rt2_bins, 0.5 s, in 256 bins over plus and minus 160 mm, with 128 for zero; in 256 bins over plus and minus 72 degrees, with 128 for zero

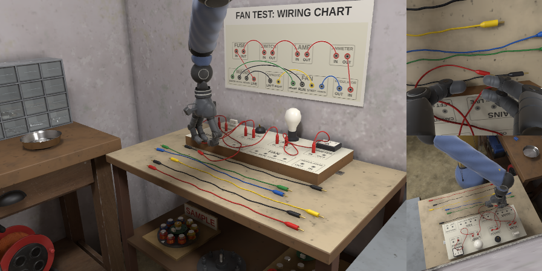R 889 -154 46, 2 -1 -100, 30 95 -1, 30, tips 0 -27 158, 15 26 160, -15 26 160. Base. Camera -93 -909 496, 75 58 -32, 60 -80 -4

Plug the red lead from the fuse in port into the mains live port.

0 114 130 103 132 123 112 205 128 128 128 128 128 128 128 128 128 128 128 128
